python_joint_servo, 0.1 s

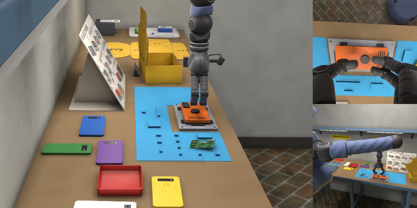R joints 101 51 -123 102 -65 2 34, 734 -398 60, -1 1 -100, -25 97 1, 32, tips 0 -28 158, 15 26 160, -15 26 160. Torso joints 747. Base. Camera 514 1229 622, 20 -92 -33, -97 -22 3
arm.servo_j([1.766, 0.894, -2.151, 1.776, -1.131, 0.037, 0.598])
arm.gripper.move(0.032)
arm.move_thumb(0.000, -0.028, 0.158)
arm.move_index(0.015, 0.026, 0.160)
arm.move_middle(-0.015, 0.026, 0.160)
torso.move(0.747)
base.move(0.000, 0.000, 0.000)

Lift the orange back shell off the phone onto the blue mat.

arm.servo_j([1.747, 0.887, -2.166, 1.764, -1.097, 0.021, 0.585])
arm.move_index(0.015, 0.027, 0.160)
arm.move_middle(-0.015, 0.027, 0.160)
torso.move(0.744)
